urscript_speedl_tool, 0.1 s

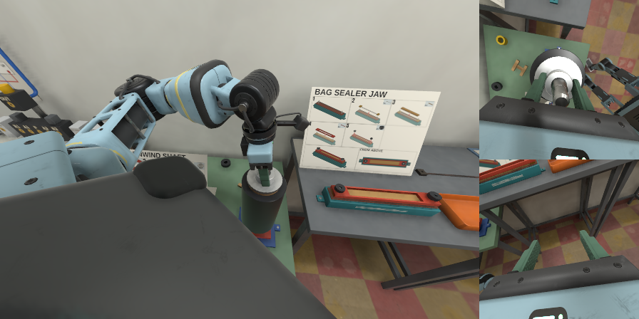R 555 422 -167, 19 57 80, 98 -2 -22, 78. L 70 323 273, 21 98 -3, -17 0 -99, 49. Base. Head 46 45. Camera 662, 0 71 71, 100 0 0

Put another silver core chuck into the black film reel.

speedl(in_tool([0.000, 0.000, 0.000, 0.00, 0.00, 0.00]), a=5) # right
rq_move(74) # right
speedl(in_tool([0.001, 0.010, 0.000, 0.00, 0.00, 0.00]), a=5) # left
rq_move(172) # left
set_base([0.000, 0.000, 0.00])
set_head([0.00, 0.00])
